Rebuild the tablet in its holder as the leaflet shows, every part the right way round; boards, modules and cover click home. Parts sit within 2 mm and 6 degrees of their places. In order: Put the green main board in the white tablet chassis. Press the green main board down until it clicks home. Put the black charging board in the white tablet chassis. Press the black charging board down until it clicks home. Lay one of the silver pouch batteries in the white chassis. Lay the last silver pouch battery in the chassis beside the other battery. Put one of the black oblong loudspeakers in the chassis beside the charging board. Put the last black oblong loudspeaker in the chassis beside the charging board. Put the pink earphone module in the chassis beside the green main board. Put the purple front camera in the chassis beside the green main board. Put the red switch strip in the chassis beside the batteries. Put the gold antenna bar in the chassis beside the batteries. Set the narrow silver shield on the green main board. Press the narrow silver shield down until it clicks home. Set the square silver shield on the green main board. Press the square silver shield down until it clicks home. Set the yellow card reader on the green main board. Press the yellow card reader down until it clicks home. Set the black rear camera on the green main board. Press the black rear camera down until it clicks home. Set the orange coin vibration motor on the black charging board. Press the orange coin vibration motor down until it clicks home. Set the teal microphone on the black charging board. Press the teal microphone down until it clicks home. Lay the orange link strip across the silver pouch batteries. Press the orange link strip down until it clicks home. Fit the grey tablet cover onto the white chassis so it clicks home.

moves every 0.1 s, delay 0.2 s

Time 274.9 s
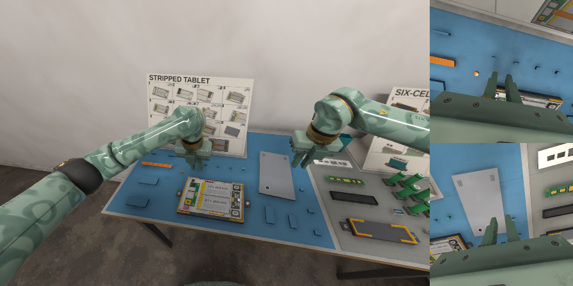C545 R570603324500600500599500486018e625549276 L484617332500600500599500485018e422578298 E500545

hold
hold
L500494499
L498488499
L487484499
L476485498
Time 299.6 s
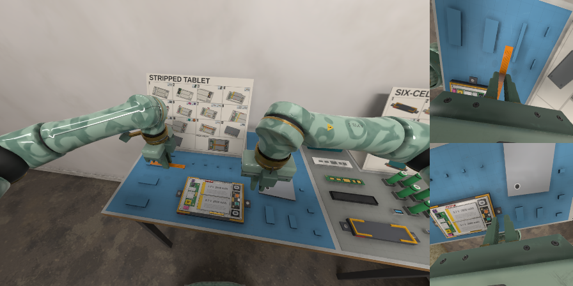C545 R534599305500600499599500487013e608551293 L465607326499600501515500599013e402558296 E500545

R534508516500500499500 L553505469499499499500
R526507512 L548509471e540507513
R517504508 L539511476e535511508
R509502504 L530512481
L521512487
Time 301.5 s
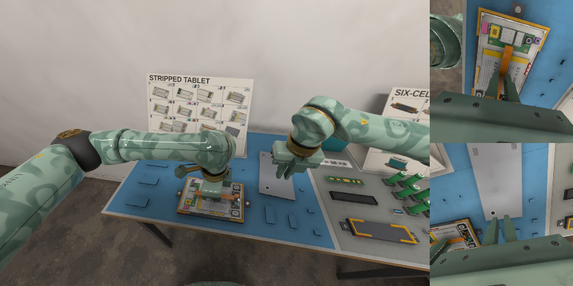C545 R553603314500600500599500487013e619550283 L501615305500600500514500599013e428563305 E500545

hold
L500500500
hold
hold
L500500500500500500510
L500500500500500500504
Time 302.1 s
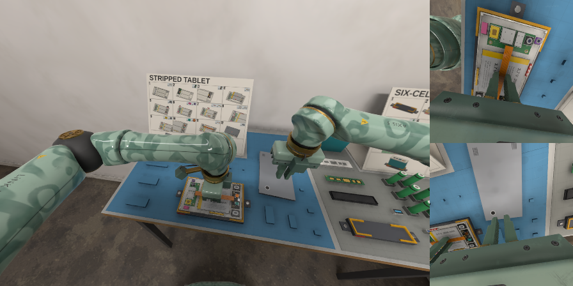C545 R553603314500600500599500487013e619550283 L500616305499600500515500599013e429563305 E500545

L500499500
L500496499
L500495502
L501497508
L501499509
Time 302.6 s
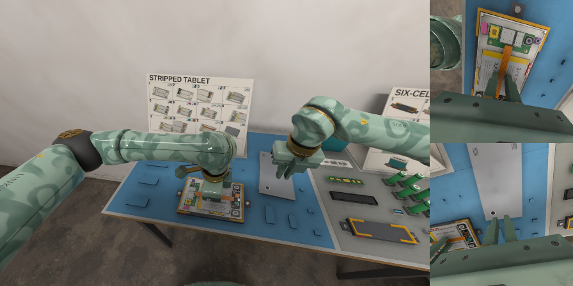C545 R553603314500600500599500487013e619550283 L500615305499600500515500599017e429562305 E500545

L501501506
hold
L500502501
L500504500
L500508500
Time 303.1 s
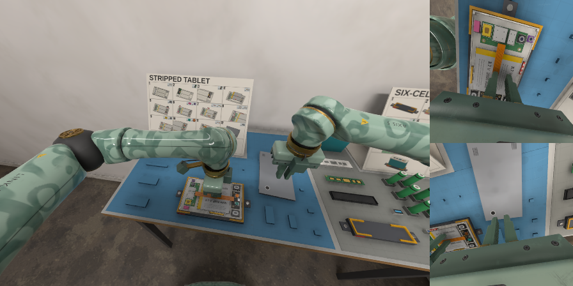C545 R553603314500600500599500487013e619550283 L501616308499600500515500599017e429563305 E500545

L500510499
L500510499
L500506499
L500499499500499500500
L500495499
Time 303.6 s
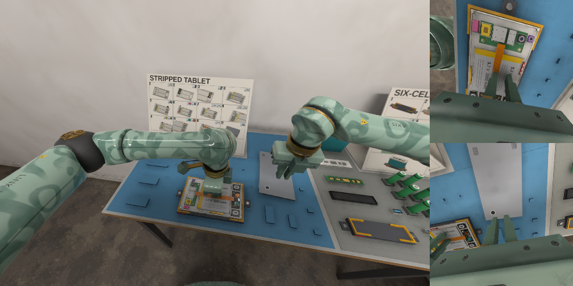C545 R553603314500600500599500487013e619551284 L501616309499600500515500599017e429563305 E500545

hold
hold
hold
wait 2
L500496500
L500493500
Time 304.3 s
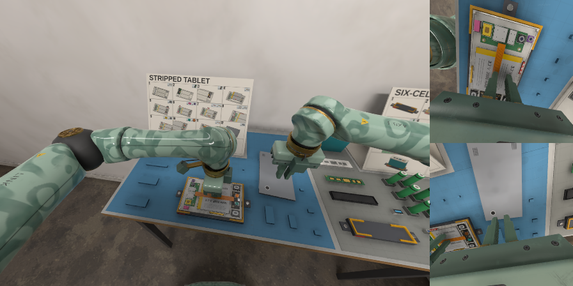C545 R553603314500600500599500487013e619550283 L501615308499600500514500599017e429562305 E500545

L500490499
L500490499
L500491500
L500494500
L500497499
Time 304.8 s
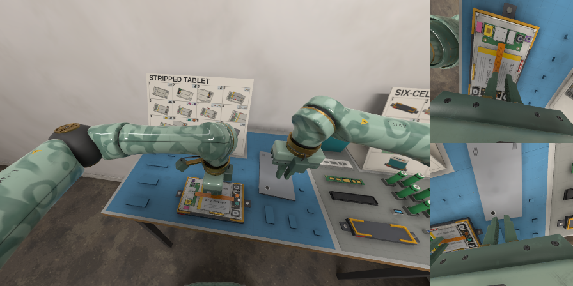C545 R553603314500600500599500487013e619550283 L501611308499600500514500599017e429558306 E500545

hold
hold
hold
B501497496
B503488486
R502500500 L501499500 B505480478
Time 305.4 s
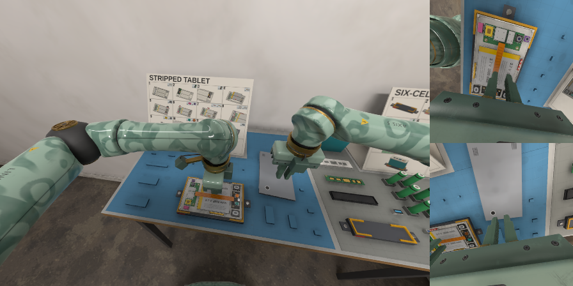C545 R553603314500600500599500487013e619550283 L501610308499600500514500599017e429558306 E500545

B505482481
hold
hold
hold
hold
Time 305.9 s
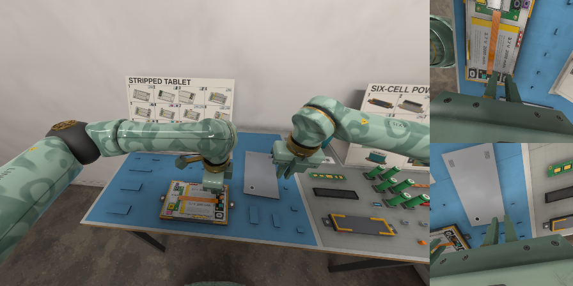C545 R553603314500600500599500487013e618550283 L501610308499600500514500599017e428557306 E500545

hold
hold
hold
R499498505500500500505
R499497512500501500500 L501499499500499500500
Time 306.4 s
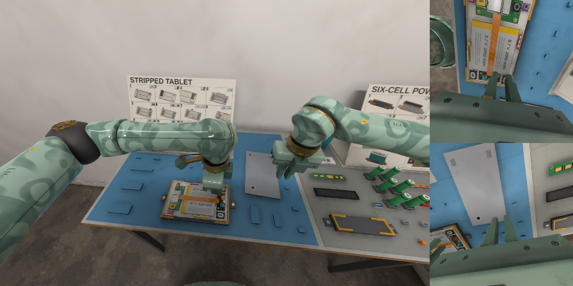C545 R553603314500600500599500487013e619550283 L501610308499600500514500599017e429558306 E500545

R498495523 L504496499500495500500
R497493532 L509492498500490500500
R496492540500501500500 L518488497500482500500
R496494544 L525486496500475500500
R496498546501501500500 L528487496500470500500
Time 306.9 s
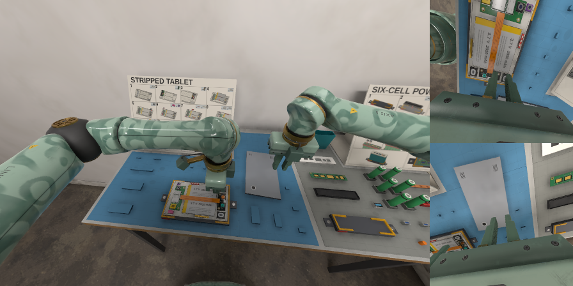C545 R552601323500600500599500486018e615549287 L503608308499600500507500600017e431555307 E500545

R496503546 L529489496500467500500
R496512543501501500500 L530493496500467499500e529486500
R497520539 L531496495500466499500e529489498
R497527529 L531500495500466499500e530491496
R498529520502501500500 L531503495500466500500e530492495
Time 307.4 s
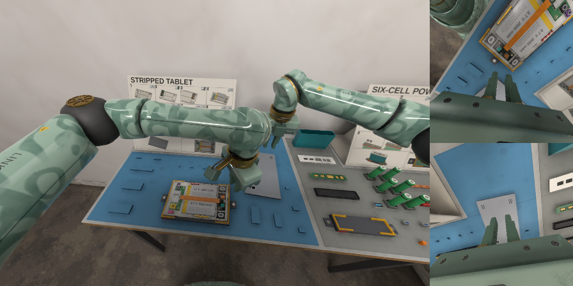C545 R549603349500600499599500484018e600549299 L519603306499600500449500586017e449544308 E500545

R499524511 L529509495500467500500
R500517505501501500500 L527514496500468499500
R500509502 L523518497500472499500
R500504500501501500500 L519521496500477499500
R500501500 L513519497501484499500
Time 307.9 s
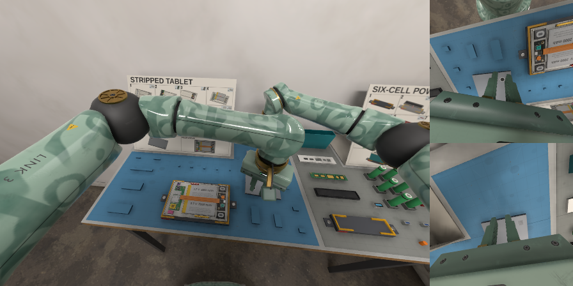C545 R549615357500600500599500483018e594555300 L534607304499600500408500540017e464542304 E500545

L507515498501489499500
L502509499500494500500
L501504500500497500500
L501502500
hold
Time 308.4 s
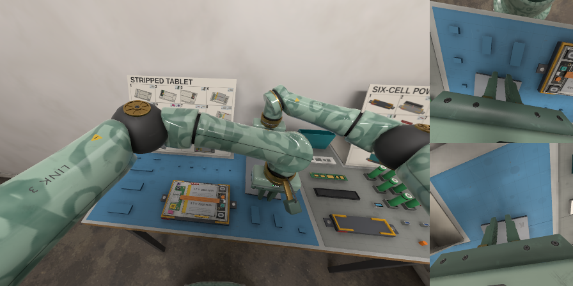C545 R549615357500600500598500482018e595555300 L539615303500600500402500518017e469545303 E500545

hold
hold
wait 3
R500503499 L499502500
R500506499499500500500 L499506500
R500508499 L500508500
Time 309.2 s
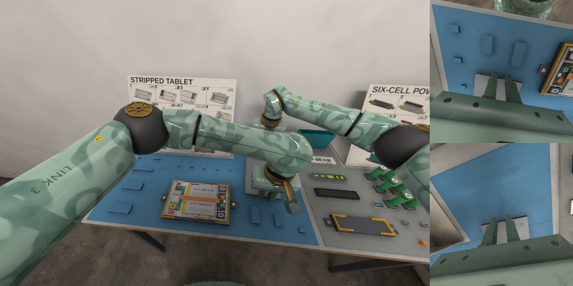C545 R549616357500600500598500482018e595555300 L540616303500600500402500518017e469545303 E500545

R500508499 L501508500
R500507499 L500507499
R500506499 L500506499
R499504498 L500504501
R499502497 L500502502
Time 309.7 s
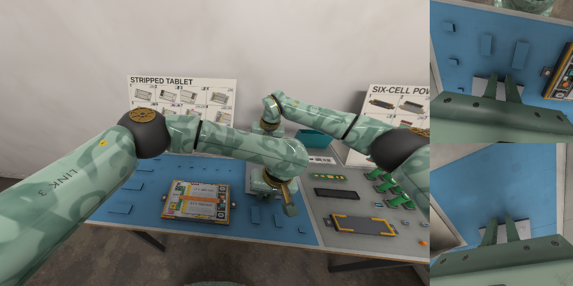C545 R549620357500600499598500482018e594558300 L540620303500600500402500518017e469548302 E500545

R500500497 L500500503
R500500497 L500500503
R499500496500499500500 L501500503
R498500494 L501499505501500500500
R498500494499500500500
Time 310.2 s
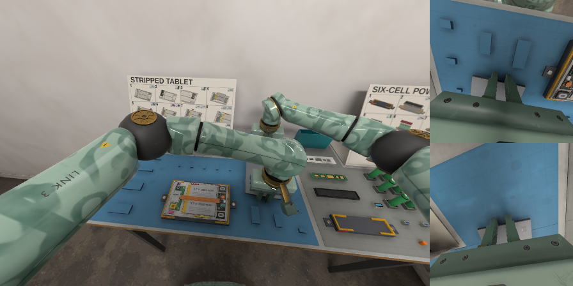C545 R549621356500600500598500482018e595558300 L540621304500600500402500518017e469549302 E500545

hold
hold
R498497494 L499496506
R498492493 L498491506502500500500
R496488492498502500500 L494487505502502500500
R494487489497504500500 L488485503502504500500
